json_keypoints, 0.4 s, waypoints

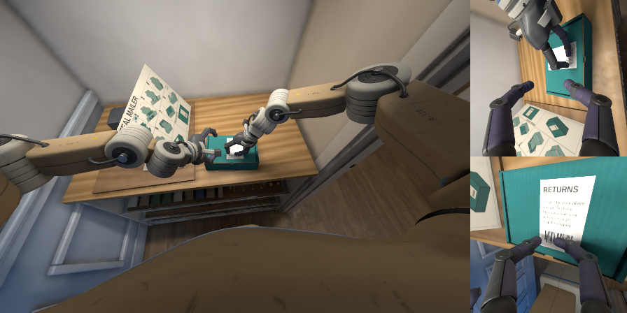R 455 -68 92, 15 42 -90, -11 -89 -43, 19, tips 0 -20 146, 0 16 145. L 430 1 205, 59 -46 -66, -70 11 -70, 49, tips 0 33 146, 0 -33 146. Base. Head -10 58. Camera 82 -13 666, 52 -9 -85, -17 -99 0
{"right": {"points": [437.0, -118.4, 199.9, 457.4, -50.8, 100.9, 453.1, -86.0, 83.8], "thumb": [0.0, -19.8, 146.0], "index": [0.0, 16.2, 145.4]}, "left": {"points": [358.8, 57.0, 283.7, 405.3, 5.1, 180.1, 454.0, -2.4, 228.9], "thumb": [0.0, 33.5, 146.2], "index": [0.0, -32.5, 146.4]}, "base": [0.0, 0.0, 0.000], "head": [-0.172, 1.011]}

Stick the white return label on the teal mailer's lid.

{"right": {"points": [434.0, -116.4, 225.0, 458.3, -24.6, 136.6, 447.7, -113.7, 96.1], "thumb": [0.0, -33.8, 146.0], "index": [0.0, 62.7, 146.5]}, "left": {"points": [360.0, 58.7, 283.0, 406.6, 6.7, 179.4, 455.3, -0.7, 228.2], "thumb": [0.0, 33.6, 146.2], "index": [0.0, -32.7, 146.3]}, "base": [0.1, -0.1, 0.000], "head": [-0.170, 1.011]}
